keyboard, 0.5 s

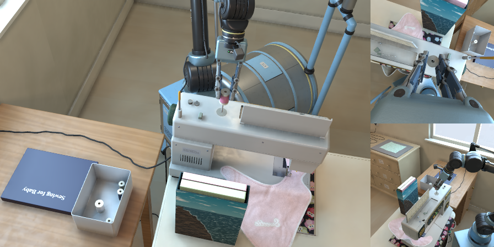R 148 907 845, -5 91 -41, -99 0 13, 27. Camera 1301, 2 78 62, 100 -3 0

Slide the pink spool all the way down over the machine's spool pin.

> f13 x11
